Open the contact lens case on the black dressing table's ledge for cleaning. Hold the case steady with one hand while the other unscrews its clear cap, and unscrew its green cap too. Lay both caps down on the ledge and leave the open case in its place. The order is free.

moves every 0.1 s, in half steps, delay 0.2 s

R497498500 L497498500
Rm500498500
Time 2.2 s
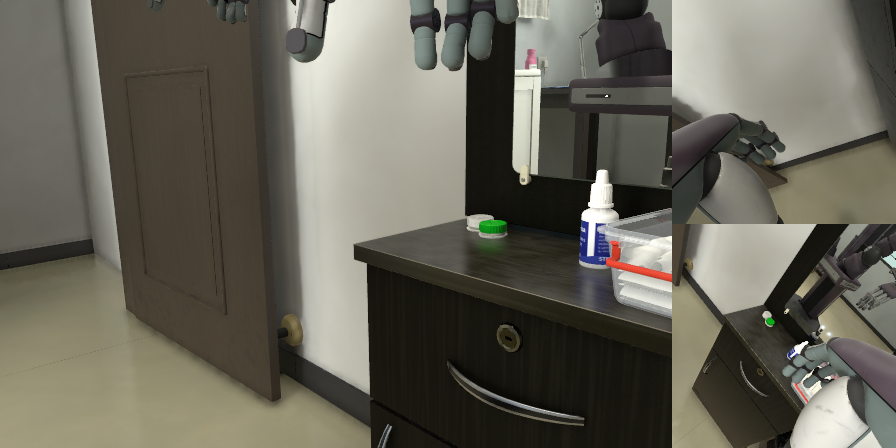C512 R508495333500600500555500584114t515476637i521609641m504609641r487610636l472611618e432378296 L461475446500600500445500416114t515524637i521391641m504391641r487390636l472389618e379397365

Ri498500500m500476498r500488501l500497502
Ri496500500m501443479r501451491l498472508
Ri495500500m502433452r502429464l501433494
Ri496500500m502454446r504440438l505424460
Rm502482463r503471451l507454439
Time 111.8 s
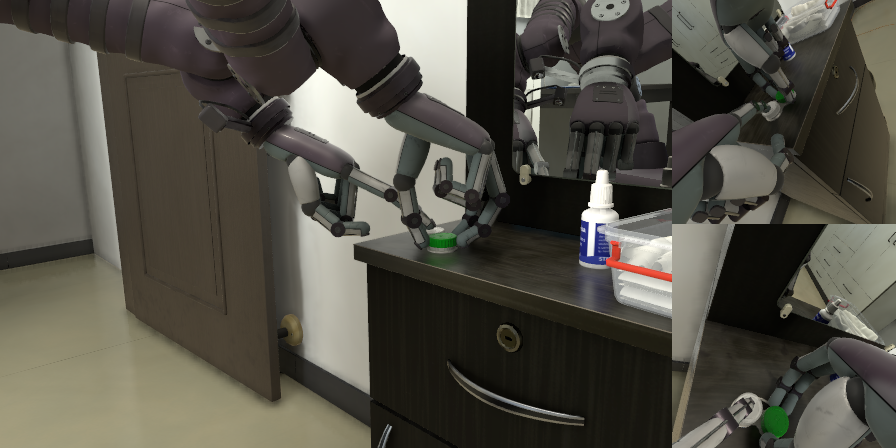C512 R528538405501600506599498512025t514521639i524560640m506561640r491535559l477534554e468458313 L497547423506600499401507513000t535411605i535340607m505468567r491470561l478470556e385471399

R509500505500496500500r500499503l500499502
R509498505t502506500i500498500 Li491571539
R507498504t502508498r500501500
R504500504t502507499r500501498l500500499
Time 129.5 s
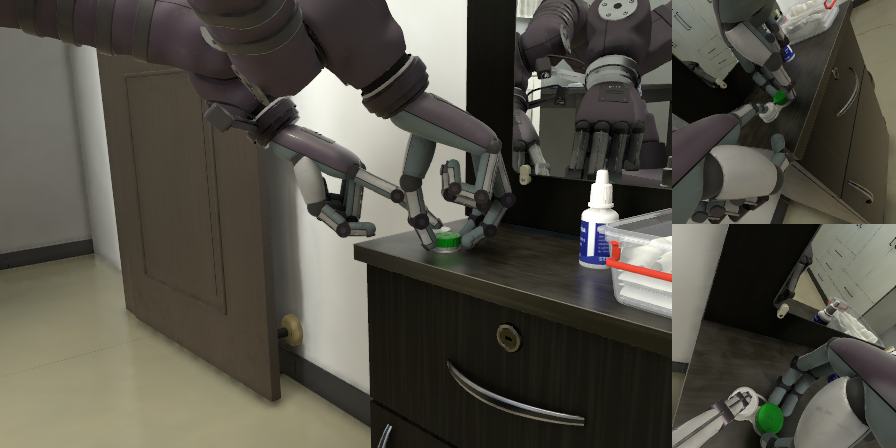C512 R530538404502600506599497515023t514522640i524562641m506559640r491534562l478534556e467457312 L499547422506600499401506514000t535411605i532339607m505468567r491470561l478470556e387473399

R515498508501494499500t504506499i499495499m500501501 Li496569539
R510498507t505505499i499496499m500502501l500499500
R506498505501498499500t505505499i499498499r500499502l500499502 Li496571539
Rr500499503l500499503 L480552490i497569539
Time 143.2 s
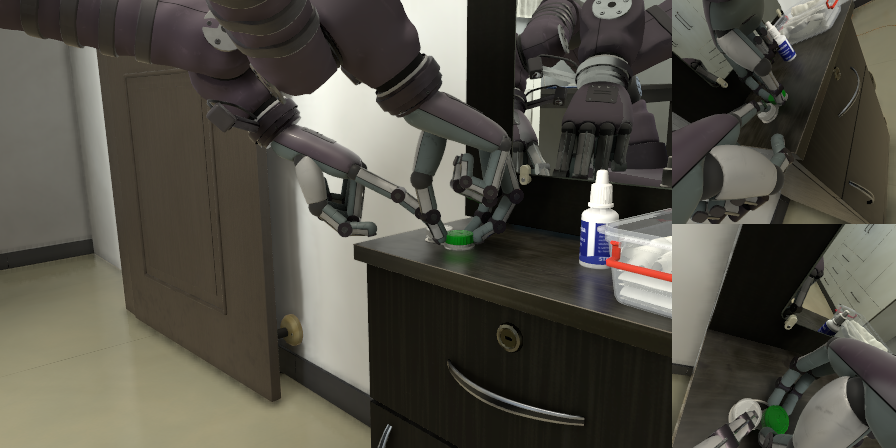C512 R532538408501600506598497520020t518524639i524559640m505560640r491536557l477536552e469459314 L499547423506600498401506513000t535411605i536339607m505468567r491470561l478470556e387473399

hold
Li491570539
R497498500500498500500 L481552491i491569539
R497500500500494500500
R497500500500488500500t498534487m500484493 Li491570539
R497500500500484500500 Li491569539
R497500500500486500500 L481552491
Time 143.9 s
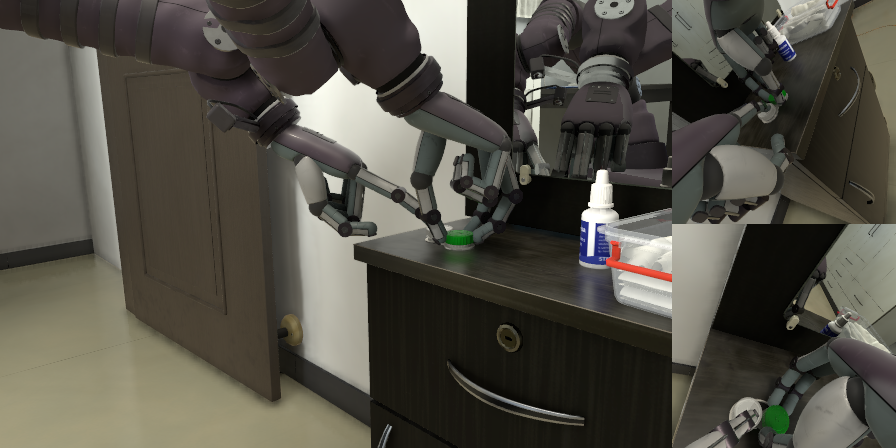C512 R532538408501600506598497522020t518525639i524559640m505560640r491536557l477536552e469459314 L499547423506600499401506514000t535411605i536339607m505468567r491470561l478470556e387474399

Li491570539
Rt496534487i497481492m501484493 Li491569539
hold
Li491570539
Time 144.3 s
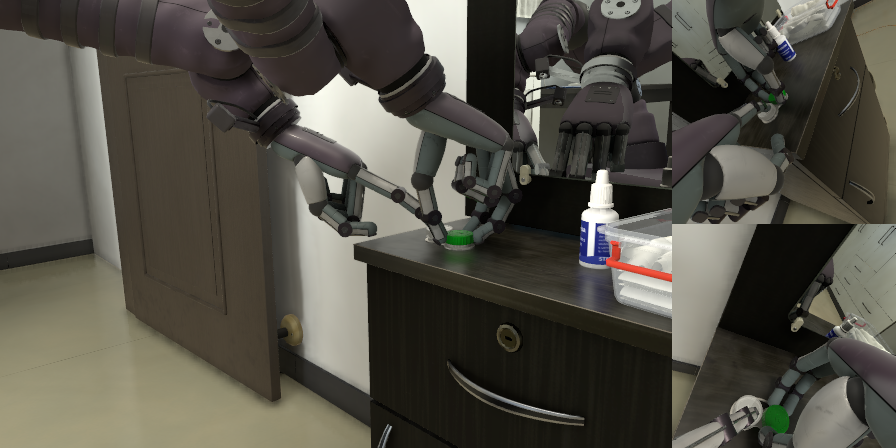C512 R532538408501600506596497528020t518525639i524559640m505560640r491536557l477536552e468459313 L499547423506600499401506514000t535411605i536339607m505468567r491470561l478470556e387474399

Li491569539
R497500500500498503500
R497500500500494503500t495533487 L481552491i490570539
R497500497500490503500 Li490569539
R497500497499488501500 L483552492
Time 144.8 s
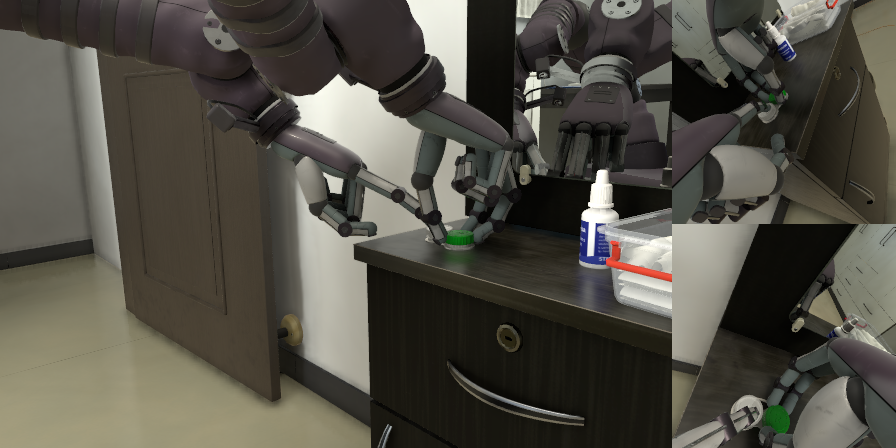C512 R532538408501600507596497528020t518525639i525558640m506561640r491536557l477536552e468459313 L499547423506600499401506514000t535411605i536339607m505468567r491470561l478470556e387474399

R497500497499488501500 Li490570539
R497500497499490501500 Li491569539
Li490569539
Rt494533488 Li490570539
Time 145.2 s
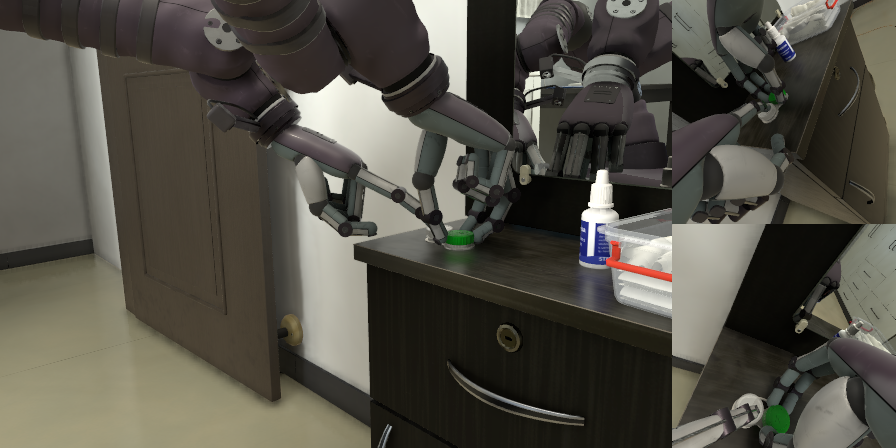C512 R532538408500600506594498534020t518525639i525558640m506561640r491536557l477536552e468459312 L499547423506600498401506514000t535411605i536339607m505468567r491470561l478470556e387474399

Li490568539
Li490569539
Li490570539
R497502497500496500500 Li490568539
R497502497500492500500 L483552492i490569539
R497502497500488500500t493532488i495482492e502506489 L483552495i489570539
R497502497500486500500 Li489568539
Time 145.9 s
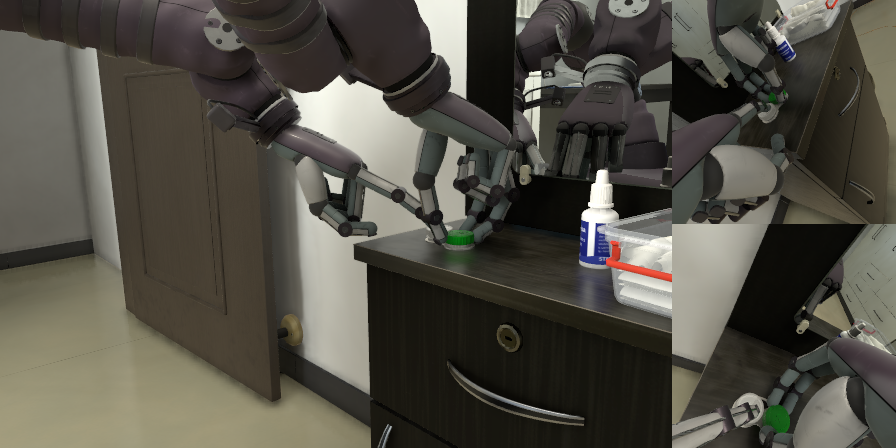C512 R532538408500600506593498535020t518526639i525558640m506561640r491536557l477536552e468459312 L499547423506600498401506514000t535411605i536339607m505468567r491470561l478470556e387474399

R496502496500488500500 L483552495i489569539
hold
Rt492532488 Li489568539
Li489569539
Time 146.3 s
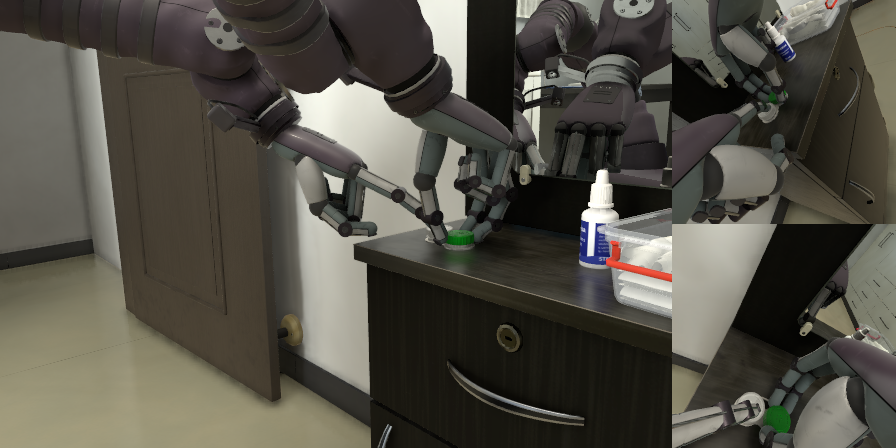C512 R532538408500600507591497541020t518526639i523559640m506561640r491536557l477536552e469459310 L499547423506600498401506515000t535411605i536339607m505468567r491470561l478470556e387475399

hold
Li489568539
Rt491531488m500482492 Li489569539
R498502496499494501500 L483552495
R497502494499490501500 Li489568539
R497502494499488501500t490531488 L484552497
R497502494500486500500 Li488569539
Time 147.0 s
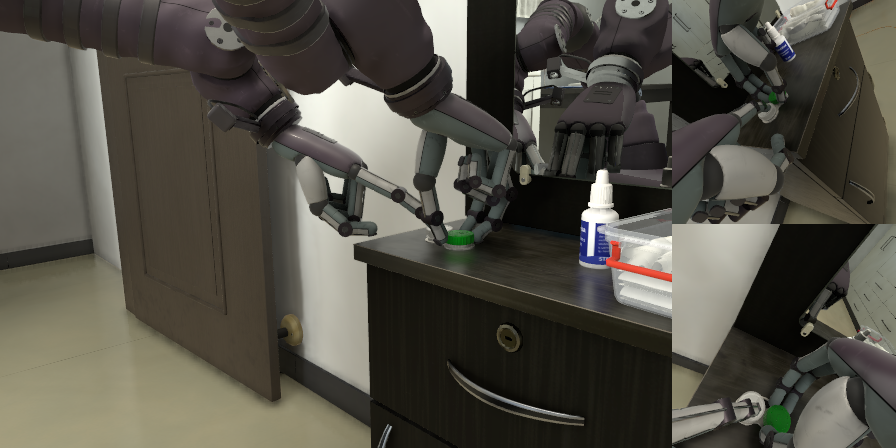C512 R532538408500600507591497542020t518526639i523560640m505562640r491536557l477536552e469460310 L500547423506600498401506515000t535411605i536339607m505468567r491470561l478470556e387475399

L484552497i488568539
hold
R497502494499496501500 Li488569539
Li488568539
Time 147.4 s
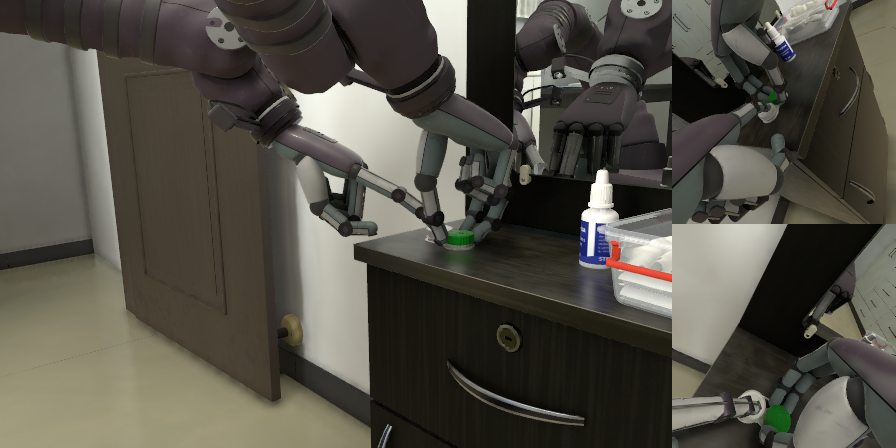C512 R532538408500600507588497547020t518526639i523560640m505562640r491536557l477536552e469459309 L500547423506600498401506515000t535411605i536340607m505468567r491470561l478470556e387475399

hold
Li488569539
R497502494499496501500 Li488568539
R497502494499492501500 L483552498
R497502494499488501500 Li487569539
R498502493500486500500 L482552499i487568539
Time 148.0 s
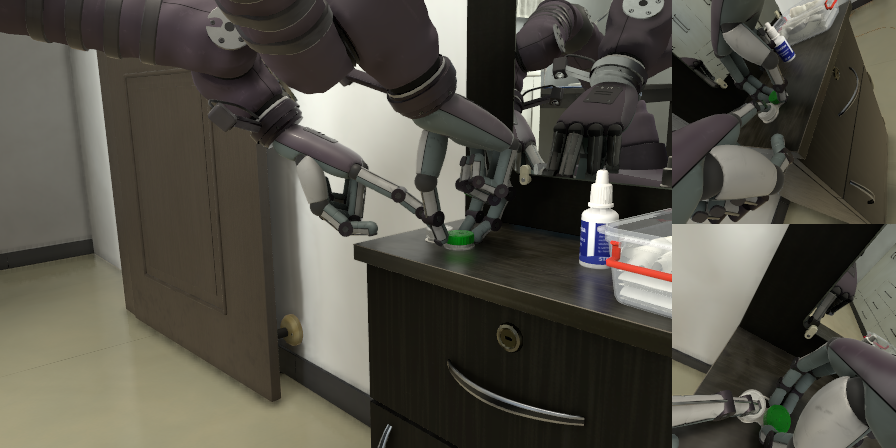C512 R532538408500600507588497548020t518526639i523560640m505562640r491536557l477536552e469460309 L500547423506600498401506516000t535411605i536340607m505468567r491470561l478470556e387475399

R497502494500486500500
L483552498i487569539
R497502494
Li486568539
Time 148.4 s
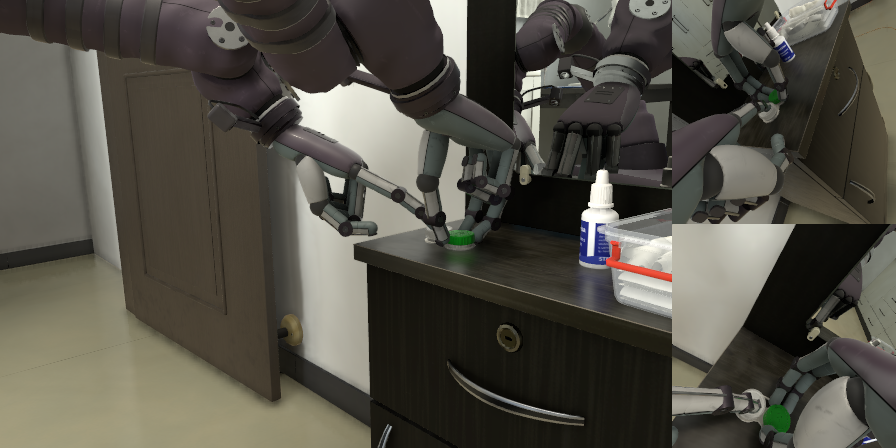C512 R532538408500600507585496552020t518526639i523560640m505562640r491536557l477536552e469460308 L500547424506600498402506516000t535411605i537340607m505468567r491470561l478470556e387475400

Li485568539
Li485569538
Li484568539
R497502494499494501500
R497502494499490501500 L480552498i484568538
R497502494499486501500 L479552500
R497504494499486501500
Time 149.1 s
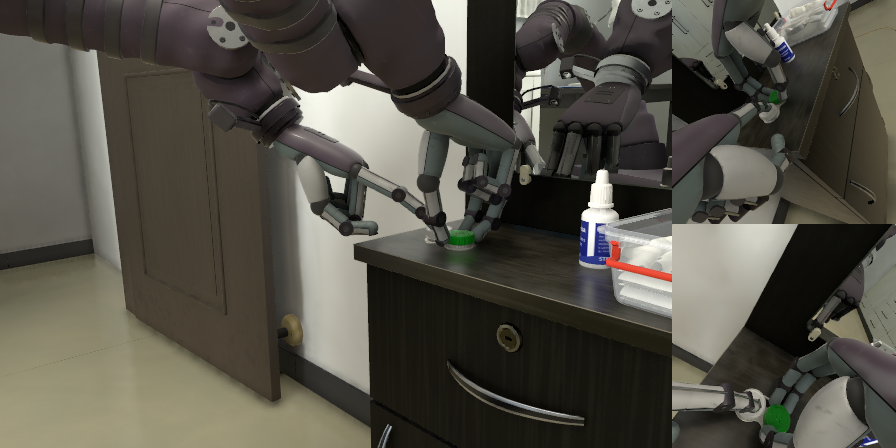C512 R532538408500600507584496554020t518526639i523561640m505562640r491536557l477536552e469460308 L500547424506600498402507516000t535411605i537340607m505468567r491470561l478470556e388476400

Rt489531488m501481491
Li485568538
R496502496
hold
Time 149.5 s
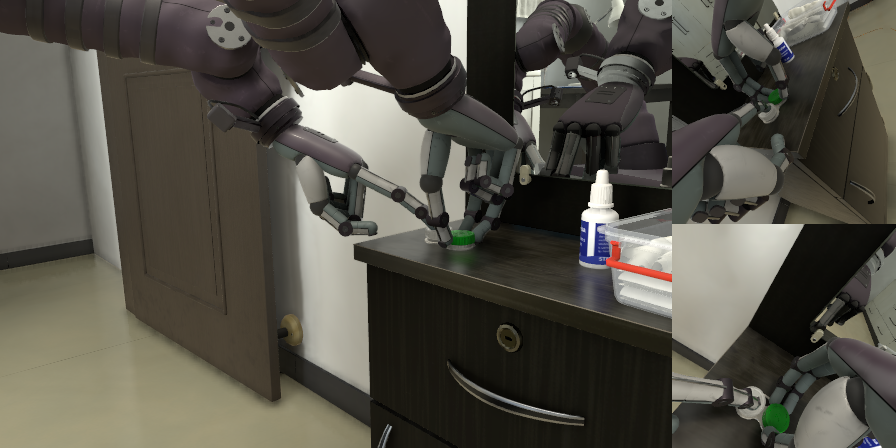C512 R532538407499600507581497558021t516526639i523562641m505562640r491536557l477536552e469460307 L500547423506600498402507517000t535411605i536340607m505468567r491470561l478470556e387475400

hold
Rt494530489i497477491m500482492 Li484568538
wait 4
R493504499499492501500 L480552501
R493504499499488501500t496532487i495477489m499481491 L482552499
R493504499499486501500t496533487i495476489
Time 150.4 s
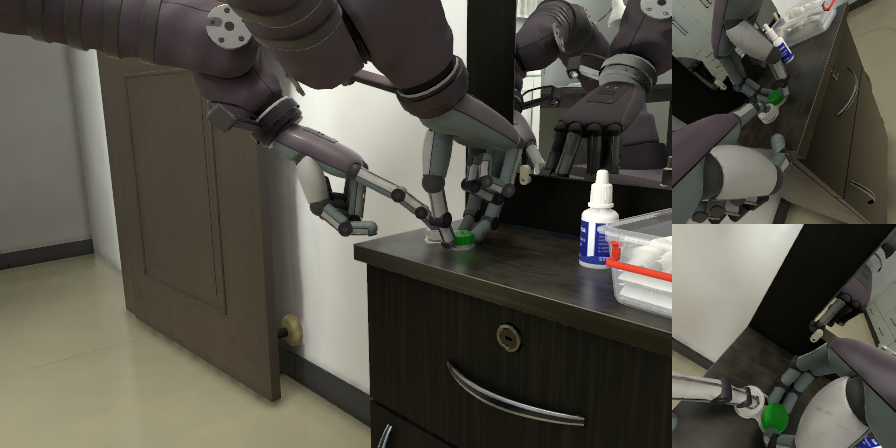C512 R532538407499600507581497559021t513526639i525562641m507562640r491536557l477536552e469460307 L500547423506600499402507517000t535411605i535340607m505468567r491470561l478470556e387475400

R492504500499484501500
L482552499
hold
hold
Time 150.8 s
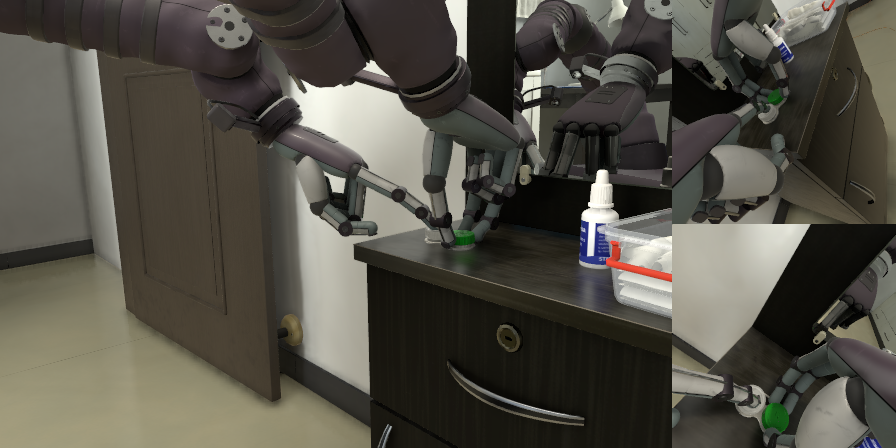C512 R532538407499600507577497563021t513526639i524562641m505562640r491536557l477536552e469461306 L500547423506600499402507517000t535411605i535340607m505468567r491470561l478470556e387475400

hold
Rt506530489i496475489
Rt514521492i498483494m499487495 Li489568537
Ri500495501m499485495 Li492569538
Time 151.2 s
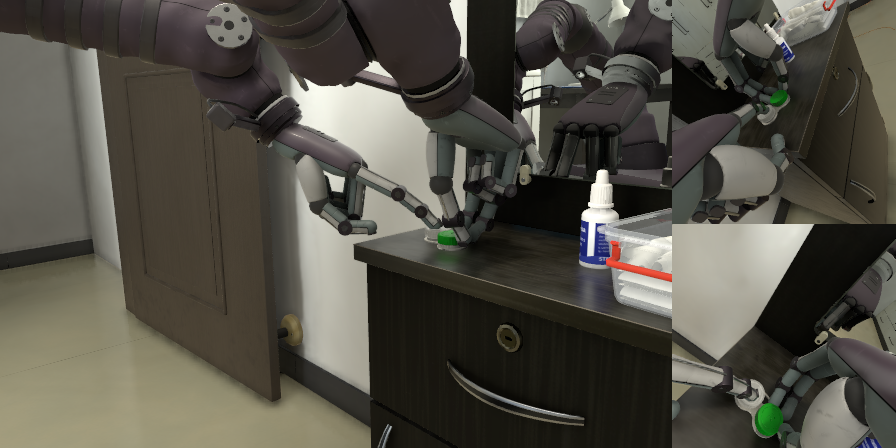C512 R531539407498600506576497565000t504544633i521546635m506553636r491536557l477536552e469461306 L500546424506600499402507516000t535411605i530340608m505468567r491470561l478470556e387475400

Rt512520492m499483494 Li497568538
R499500501500502500500t509517493i500500502m499484493r500500501 Li498573539
R494498503500506500500t506502499i501509503m499492495r500498504l500498503 L481554488i500573539
R490498505500510500500t505482505i503520506m500505499r500496508l501496507 L482554484i498572539
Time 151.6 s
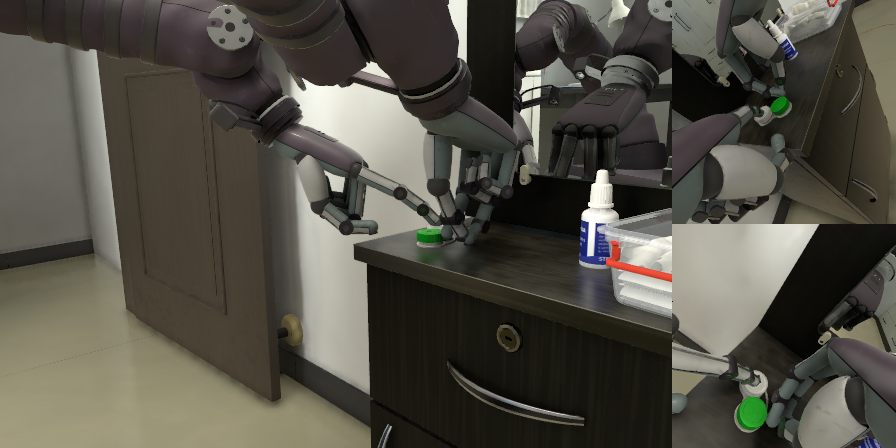C512 R531539407498600506576498565000t511547634i521538633m506554640r491536557l477536552e469461306 L500546424506600499401506514000t535411605i522339607m505468567r491470561l478470556e388475399

R485496505500516500500t504472506i504525507m501511501r500498507l500498507 L481554480i498572539
R483496506501518499500t504472505i503523506r500499507l500499506 L482554478i501568539
R485496505501518499500t502484502i501513502m500507501r500500506l500499504 L482554478i502572539
R487498505501514499500t502493501m500502500r500499504l500499503 Li501568539
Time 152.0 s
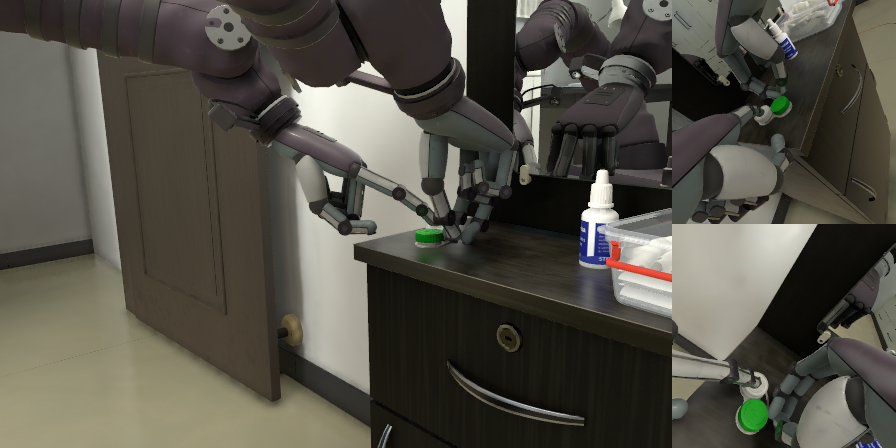C512 R530538407498600506579498562006t513535637i523553638m506558639r491533564l478532558e469460307 L499546424506600499401506514000t535411605i524339607m505468567r491470561l478470556e387475399

Rt502497501 L484554482i501568539
hold
Rt503499500 Li501568539
R496498504500500500500t504500500i500500501 Li500569539
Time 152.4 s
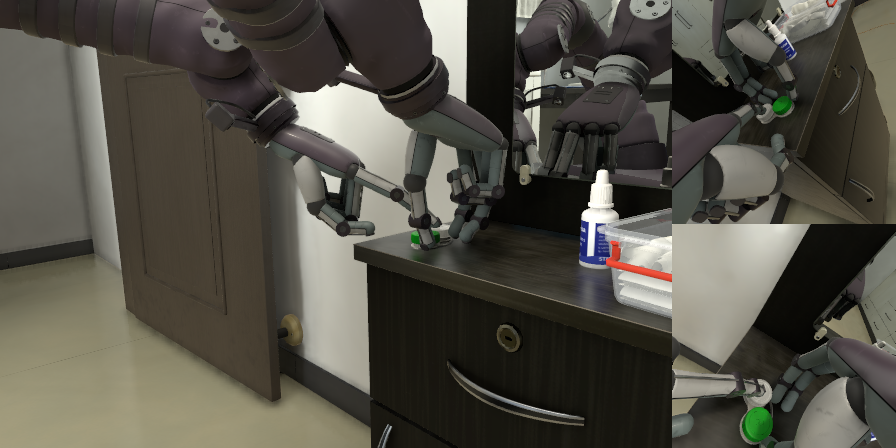C512 R528538408499600507584497554033t513517640i524565640m506565641r491532570l478532563e467458308 L499546423506600499401506513000t535411605i529339606m505468567r491470561l478470556e387473399

Rt504501500 Li500569539
Rt505502500 Li500569539
Rt505503500 Li501569539
Rt505504500
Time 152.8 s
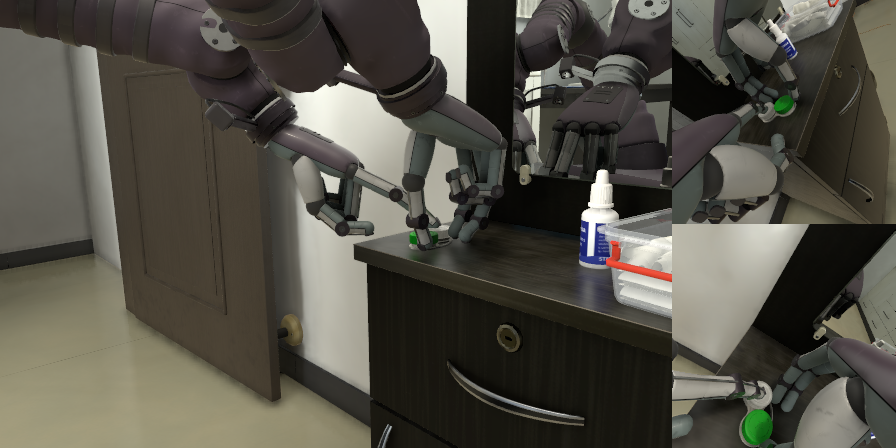C512 R528538407499600507584497554035t513515640i523565641m506565641r491532570l478532563e467457308 L498546423506600498401506512000t535411605i532339607m505468567r491470561l478470556e387473399

Rt505505500 Li500570539
Rt506506499
Rt506507499 L489552482i498569539
Rt506508499i501500500
hold
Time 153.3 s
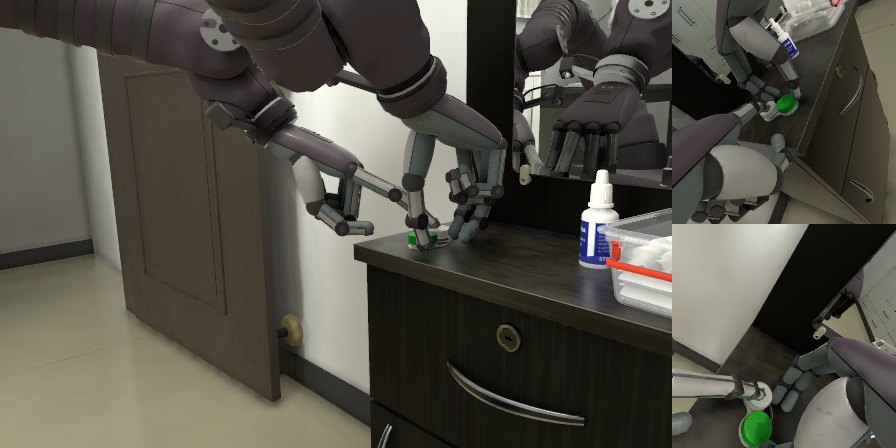C512 R528538407499600506584497554035t513515640i523565641m506565641r491532570l478532563e467457308 L498546423506600498401506511000t535411605i536339607m505468567r491470561l478470556e386473399

R497498506t507504499i501505499m500504500
R499496501t507493500i501517499m500515500
R501494496t508491499i501519499m500514500e502502491
R503488494500502500500t507490500i500514500
R503482494500508500500t504493499i499501500
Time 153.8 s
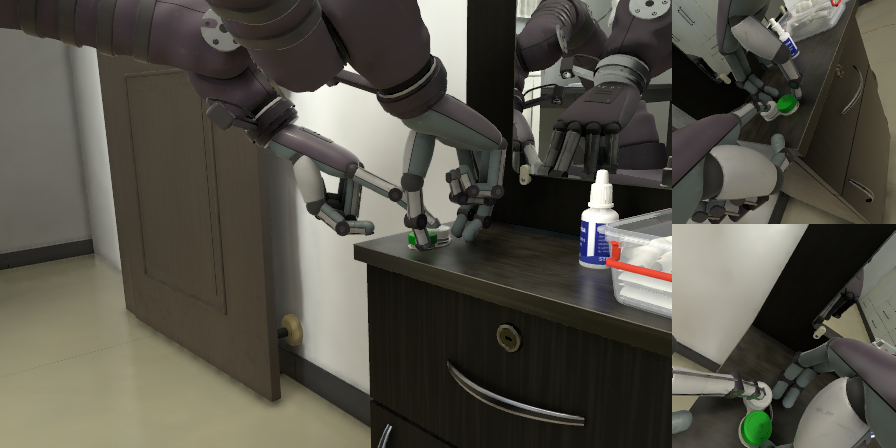C512 R528538407499600507584497554054t517509640i525579640m506577641r491532570l478532563e467457307 L498546423505600498401506511000t535411605i536340607m505468567r491470561l478470556e387473399

R500476500500512500500t502496500 Li494568539
R497470506500516500500t500498500i499496501
R495474509500518500500t497500501 Li489568539
R495476512500520500500t495502500i500499500 Li488567539
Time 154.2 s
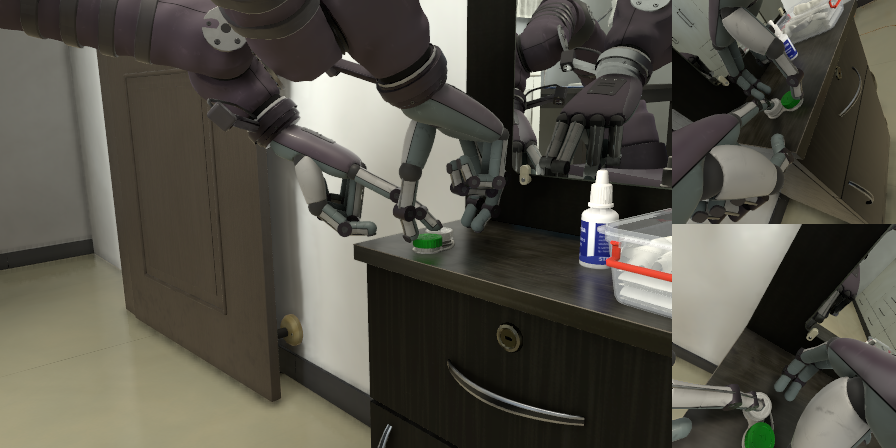C512 R528535407500600507587497550063t521502639i524581640m506580641r491532570l478532563e466456307 L499547422506600498401506512000t535411605i544341607m505468567r491470561l478470556e387474399

R494484513500520500500
R494488516500520500500t497502500 Li485567539
R492496517500520500500 Li486566539
R491502519500520500500 Li484566539
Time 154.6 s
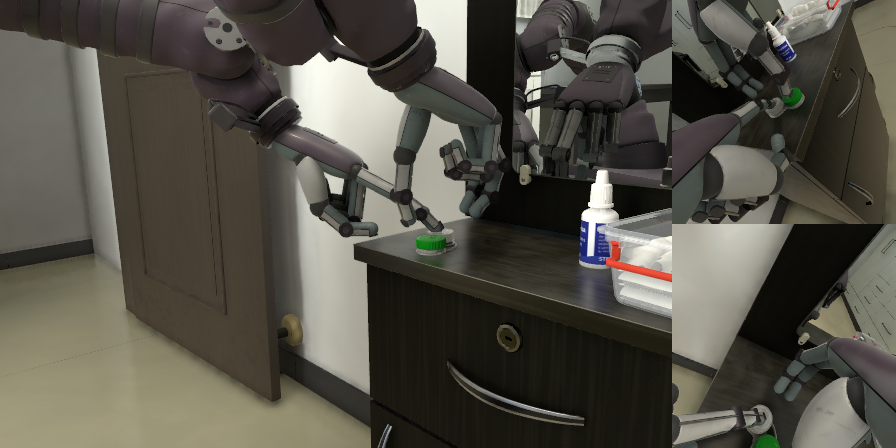C512 R528532409500600507592497540061t516504639i524579640m506580641r491532570l478532563e466455310 L500547422506600498401506513000t535411605i545341607m505468567r491470561l478470556e387474399

R492510517499520499500
R494516516499520499500 Li483566539
R494522513500514500500
R495526512 L480552492i483567539
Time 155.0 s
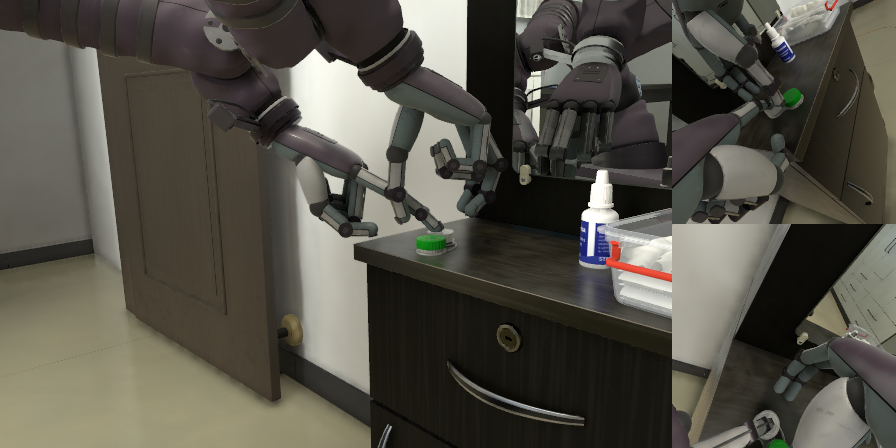C512 R527533412501600507596497529061t515504640i524579640m506580641r491532570l478532563e466456314 L500547422506600498401506514000t535411605i543341607m505468567r491470561l478470556e387474399

R496526507500504500500 Li484566539
R499524504 Li484567539
R501518499 Li484566539
R507510493500502500500 Li483566539
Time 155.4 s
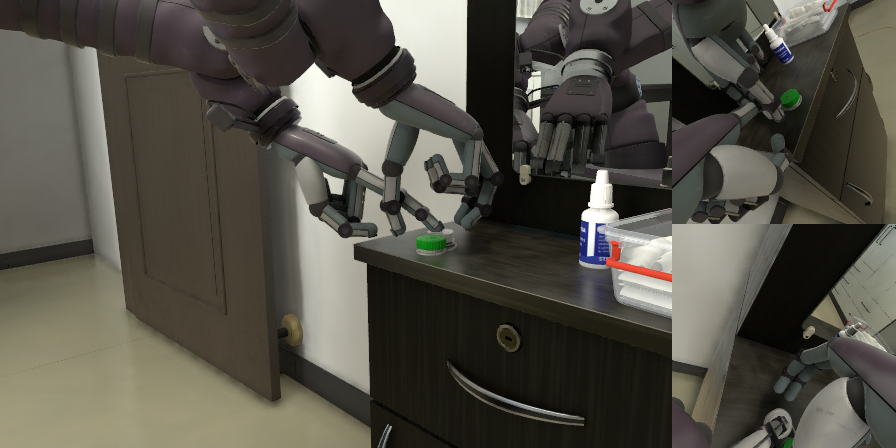C512 R526536413501600507597497526061t515504640i524579640m506580641r491532570l478532563e467458316 L499547422506600498401506515000t535411605i540340607m505468567r491470561l478470556e387474399

R512504487500504500500 Li483567538
R519500482500506500500e505506491 Li483566539
R525498482500506500500
R526500483500506500500 Li484566538
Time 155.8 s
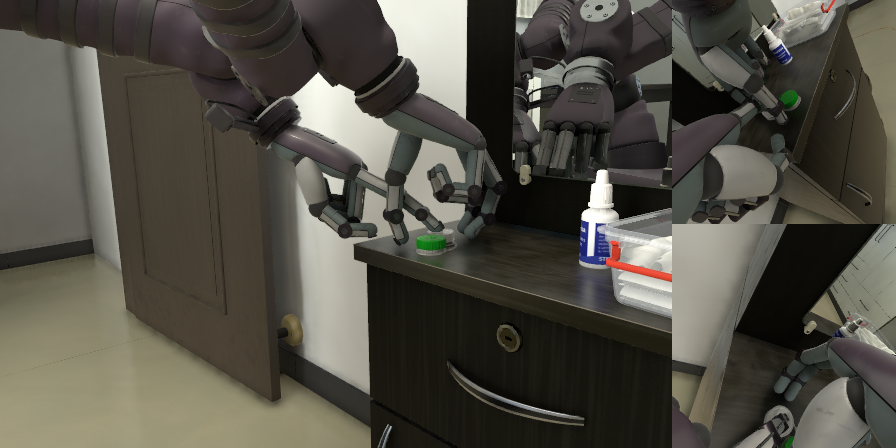C512 R527538412501600507597497524061t515504640i524579640m506580641r491532570l478532563e468458316 L499547421506600498401507516000t535411605i538340607m505468567r491470561l478470556e387474399

R525498487500506500500
R521500489500506500500
R518500489500506500500 Li487568538
R517500491500506500500 Li489567539
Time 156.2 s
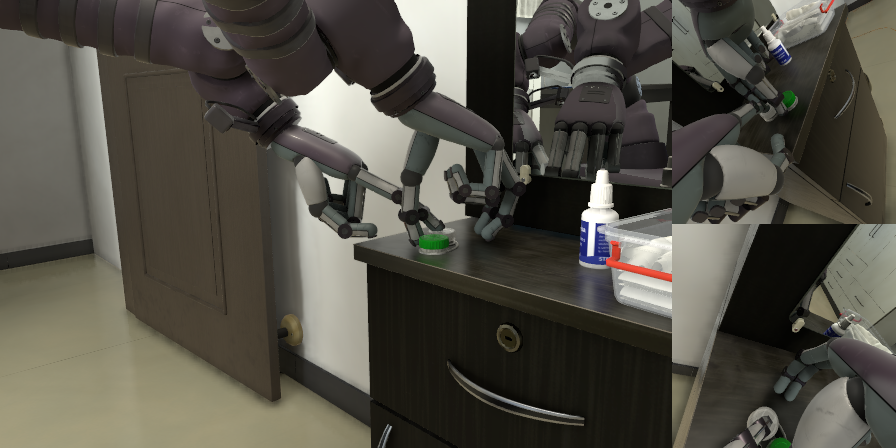C512 R532538409501600507598497521061t517504640i524579640m506580641r491532570l478532563e469460315 L500547421506600499401506516000t535411605i532339607m505468567r491470561l478470556e387474399

R518500492500506500500t497501500
R518500492500506500500t496501500
R518500495499506499500
R518498495499506499500t495502500 Li492569540
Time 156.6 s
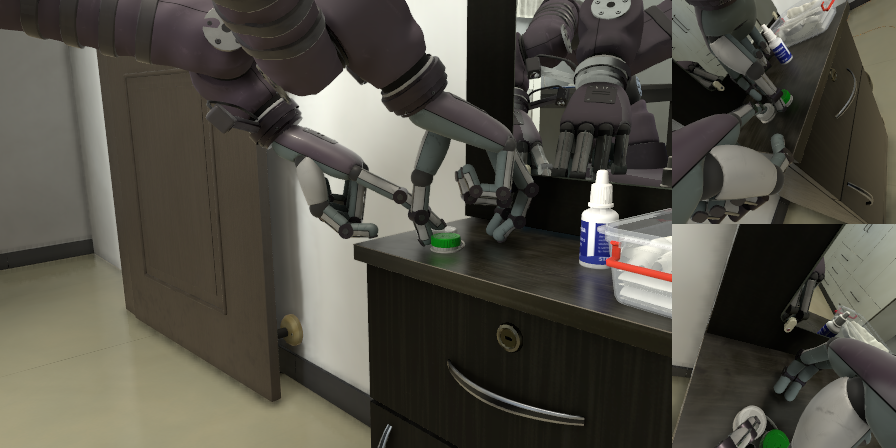C512 R534538409501600507598497518062t518503640i524579640m506580641r491532570l478532563e469460315 L500547421506600499401506515000t535411605i530338606m505468567r491470561l478470556e387474399

R517498496499506499500t495503500 L479550497i493568540
R514496499 Li496569540
R511498502500504500500 Li499568540
R509498502t502502500i500497500m500496500 Li500574541
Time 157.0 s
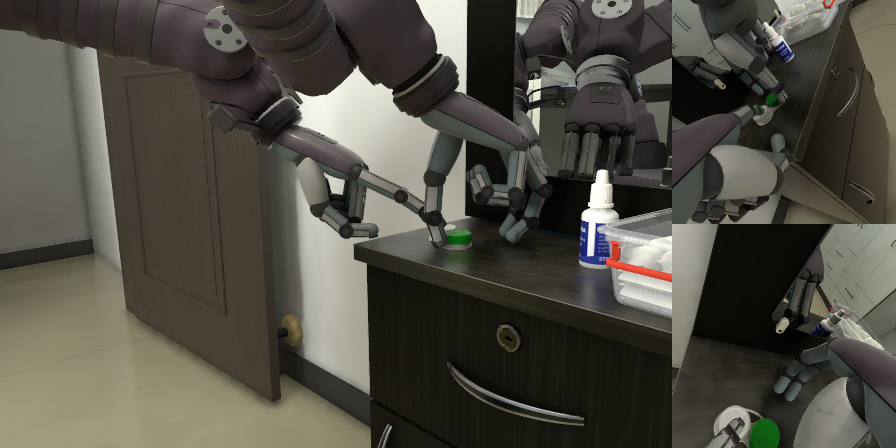C512 R537538407502600506599497514061t511504640i524579640m506580641r491532570l478532563e470461317 L500547422506600500401506514000t535411605i524338606m505468567r491470561l478470556e387474398

Rt504501500i500496500 Li500570540
R497500503501502499500t504506500i500498500m500498499r500500499l500500499 Li501569540
R490500505t504511500i500497500m500498499r500500497l500500497
R485500505t504515499i500496499m500496498r500500496 Li502569540
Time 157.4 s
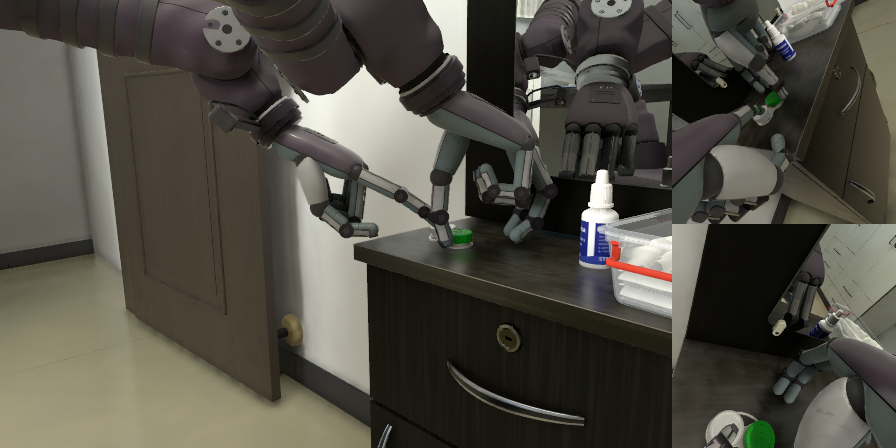C512 R538538408502600506599497513058t511503640i524576640m506576640r491532570l478532563e470462317 L500547422506600499401506513000t535411605i526338606m505468567r491470561l478470556e387474398

R482498505r500500496l500501497 Li501570540
R480498507t505514499i499495499m500495499r500501496l500501497 Li503569540
R480498507t505512499m500496500r500501496l500501497 Li501570540
R481496509t505511499i500496500r500501497l500501497 Li501569540
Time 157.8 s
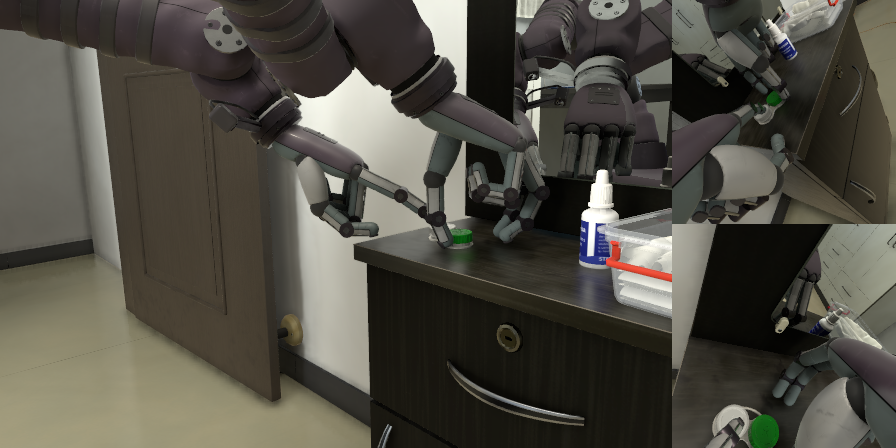C512 R536538408502600506599497512045t510512639i523572640m506572639r491532565l478532559e469461317 L500547423506600499401506512000t535411605i529338606m505468567r491470561l478470556e387474398

R482496508t506509499i500497500m500497500r500501497l500501497 Li501570540
R483496509t506510499i500495500m500495500r500501497l500501497 Li502569540
Rt506510500i500495500m500495500r500501497l500501497 Li502570540
Rt504510499i500495500m500495500r500501497 Li502569540
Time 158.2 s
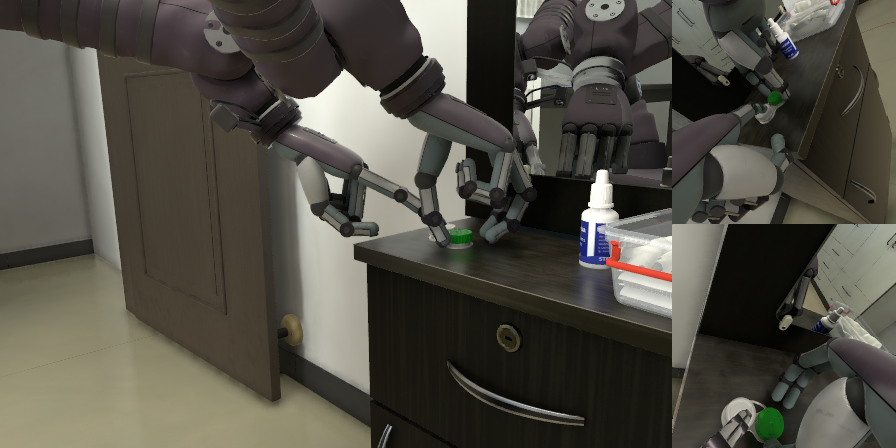C512 R534538408503600506599497512035t510518638i523568639m506568639r491534561l478534555e469460317 L500547423506600499401506511000t535411605i531338606m505468567r491470561l478470556e387474398

Rt504495501i501503501m500503502r500498507l500498506 Li502570540
Rt504493501r500498508
Rt504493501
Rt503497500r500500506l500499505 Li496569540
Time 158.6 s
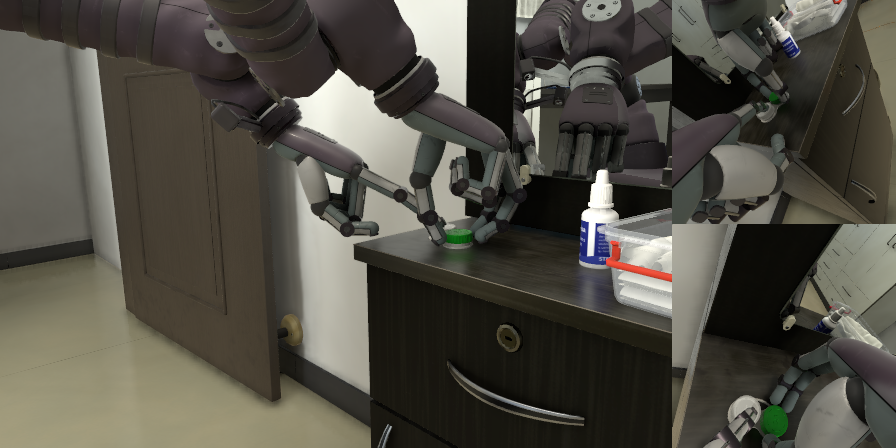C512 R533538409503600507599497512036t515516639i524567640m506567640r491532565l478532558e469459317 L500547423506600498401506511000t535411605i539339606m505468567r491470561l478470556e387474398

Rt501500500 Li493569539
Rt501502500r500500503 Li490568540
Li490569539
Rt501504500 Li488567539
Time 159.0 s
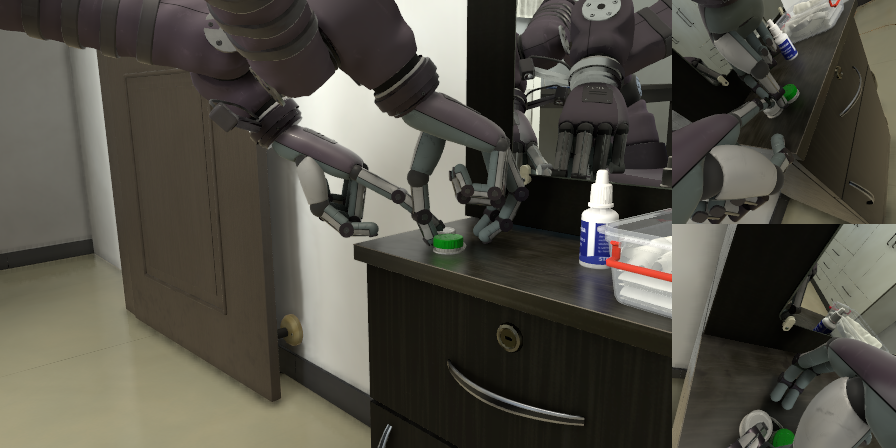C512 R533538409502600507599497512041t515512640i524568640m506568641r491532570l478531563e469460317 L500547423506600498401506512000t535411605i546340606m505468567r491470561l478470556e387474399

Rt501505500 Li488568539
Rt501503500m500499500 Li486567539
R494500497500502500500t501507499i500498499m500497499r500500499l500501499 Li487568539
R488500492500504500500t501512498i499495499m500495498r500500496l500500497 Li485567539
R482498487500508500500t502517497i499493498m500493497l500500497
R482498481500510500500t500501500i500502501m500502501r500500501l500500501 Li486567539
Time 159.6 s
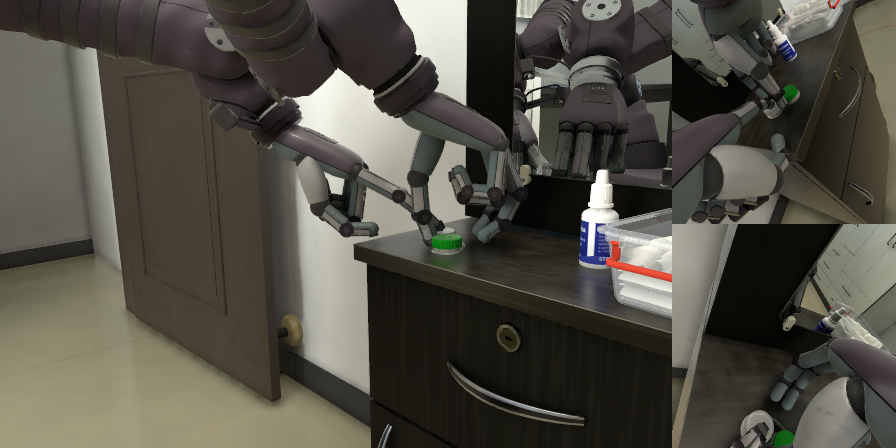C512 R532538409502600507599497512038t515514640i524567640m506566640r491532570l478532562e468459317 L500547422506600498401506513000t535411605i544340606m505468567r491470561l478470556e387474399

R485496478500510500500m500505502e492490488 Li486568539
R489496476500510500500t498493501e494492486 Li486567539
R489500479499508501500t498496501 Li486568539
R492500485500506500500t500499500 Li485567539
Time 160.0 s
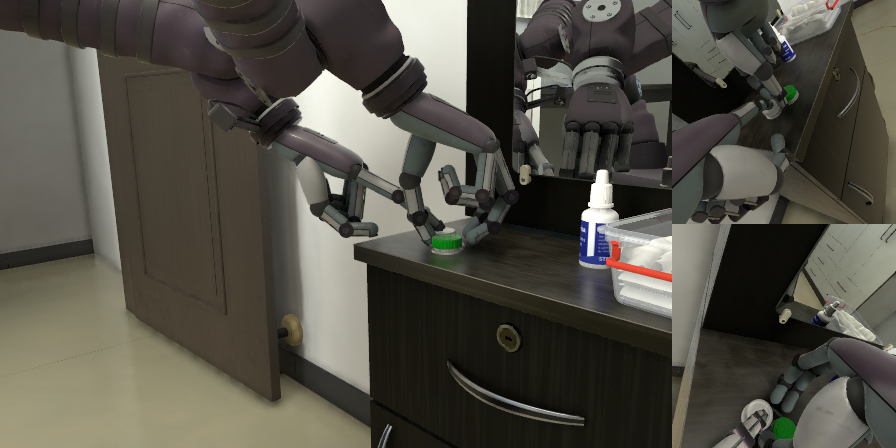C512 R530538407503600507600497508032t516519639i523566640m506566640r491532569l478532562e467457316 L500547422506600498401506514000t535411605i542340606m505468567r491470561l478470556e387474399

hold
R498498496500502500500 Li485567539
Li485568539
Rt500505500i500495500m500495500 Li485567539
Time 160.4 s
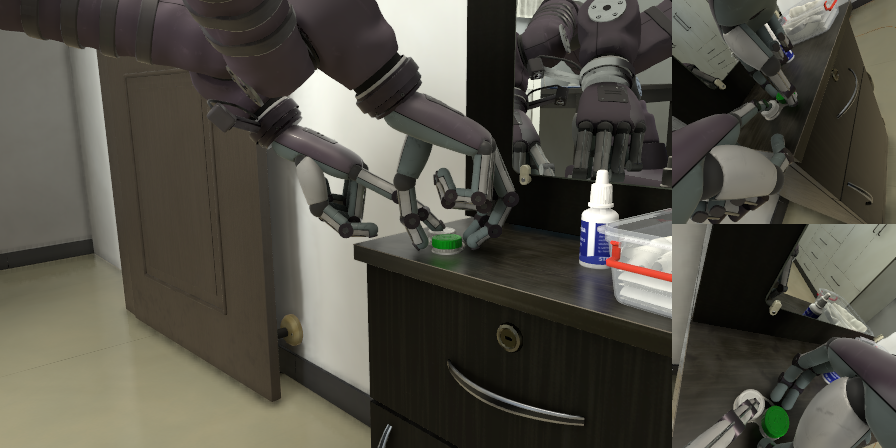C512 R528538404503600507600497504037t515516639i524568641m506568641r491532570l478532563e466456314 L500547422506600498401506514000t535411605i538339606m505468567r491470561l478470556e387474399

Li486568539
R499500501i500495500m500495500 Li486567539
Rt500504500i500495500m500495500 Li487568539
Rt500499500i500499500m500499500 Li487567539
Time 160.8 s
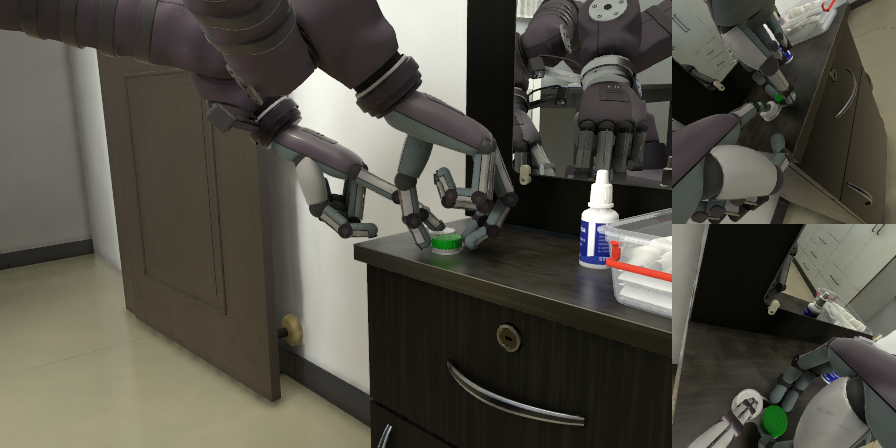C512 R529538404503600507600497503029t515520639i524563641m506563641r491532570l478532563e466456314 L500547421506600499401506515000t535411605i536339606m505468567r491470561l478470556e387474399

Rt500504499i500498499m500498499r500500499l500500499 Li487568539
Rt501511498i499496498m500496498r500500496l500500497 Li487567539
Rt501515497i499494498m500494497 Li487568539
Ri499494498m500494497r500500496l500500497 Li487567539
Rt501514497i499492498m500492497r500501496l500501497 Li487568539
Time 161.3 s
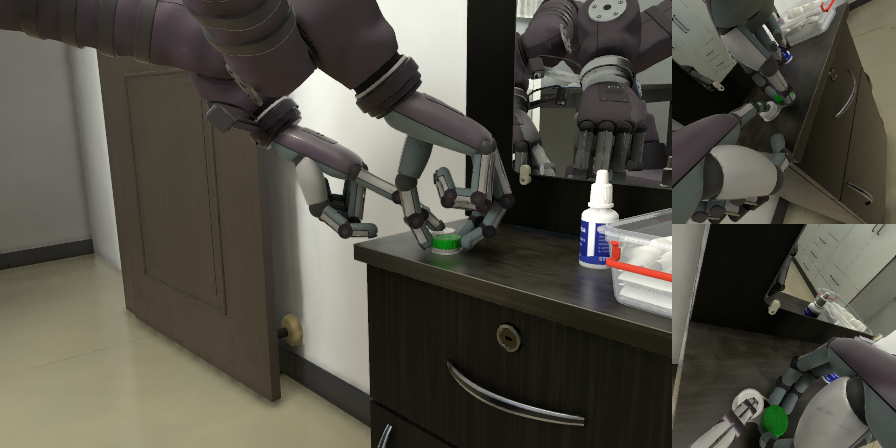C512 R528538404503600507600497503024t515522639i524561640m506561640r491532567l478532561e466457314 L500547421506600499401506516000t535411605i536339606m505468567r491470561l478470556e387474399

Rt501514497l500501497 Li487567539
Rr500501497l500501497 Li487568539
Rt501515497r500501497l500501497 Li487567539
Li487568539
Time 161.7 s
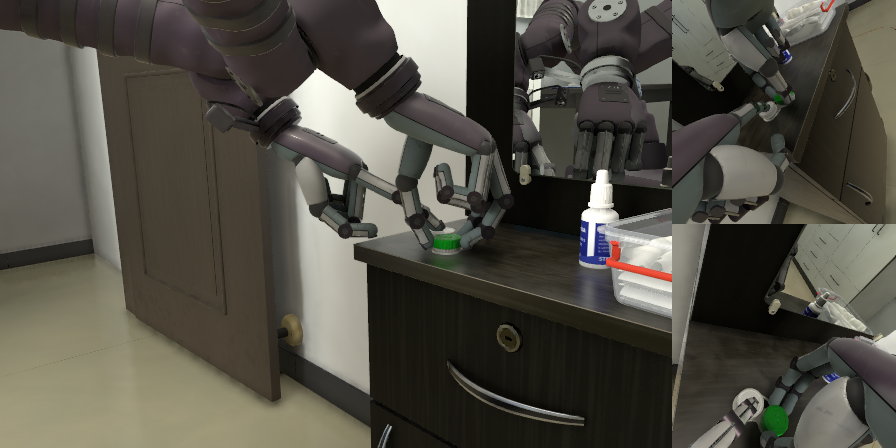C512 R529538404503600507600497503023t515522639i524560640m506560640r491533563l478533558e466457314 L500547421506600499401506516000t535411605i535339606m505468567r491470561l478470556e387474399

Rr500501497l500501497 Li487567539
R501498501500492500500 Li487568539
R504498501500484500500r500501498l500501498 Li488567539
R507498501500474500500 Li488568539
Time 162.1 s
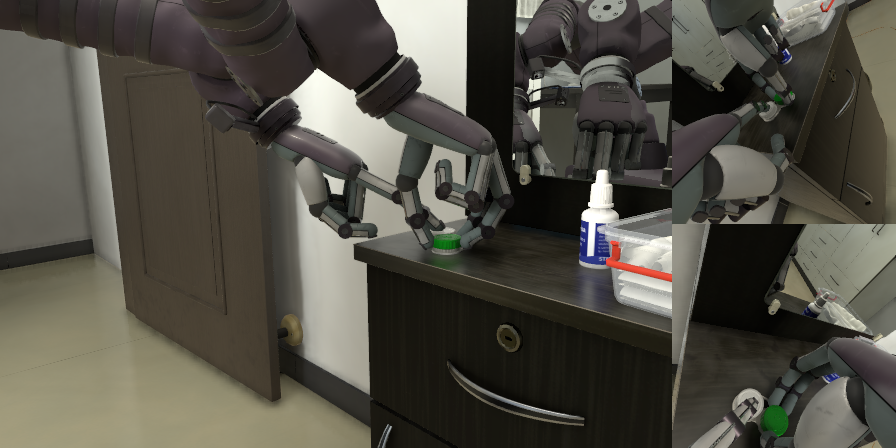C512 R529538404503600507600497503023t515522639i524560640m506560640r491535559l478534554e466456314 L500547421506600499401506516000t535411605i535339606m505468567r491470561l478470556e387474399

R508498500500468500500 Li490567539
R511500499500462500500 Li490568539
R513500501499460499500
R513498501500460500500
